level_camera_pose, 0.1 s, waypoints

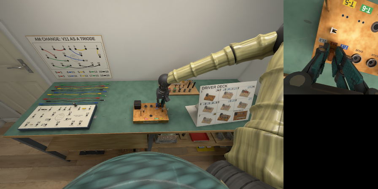R 147 610 504, 0 100 0, -100 0 -3, 19. Base. Camera 681, 0 71 71, 100 0 0
R537653376500600500400500497019 B500500500

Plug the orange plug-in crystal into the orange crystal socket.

R537650376500600499400500498016
